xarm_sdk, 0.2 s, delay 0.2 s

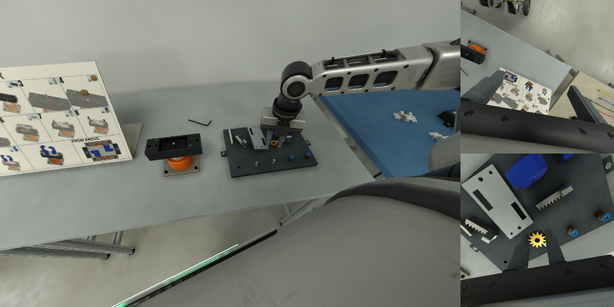R 347 -285 71, 0 0 -100, -54 -84 0, 26. L 324 392 495, 0 0 -100, 0 100 0, 110. Base. Head -23 54. Camera 106 -29 459, 54 -23 -81, -39 -92 0
right.set_servo_cartesian([347.2, -285.4, 71.0, 179.9, -0.2, -32.5])
right.set_gripper_position(202)
left.set_servo_cartesian([324.0, 392.1, 494.9, 180.0, 0.1, 180.0])
left.set_gripper_position(850)
base.move(0.0, 0.0, 0.0)
head.move(-23.0, 54.4)

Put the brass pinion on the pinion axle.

right.set_servo_cartesian([377.3, -190.5, 105.0, 180.0, -0.3, -31.6])
right.set_gripper_position(0)
left.set_servo_cartesian([324.6, 392.5, 494.6, 180.0, 0.0, 179.9])
head.move(-22.8, 54.3)
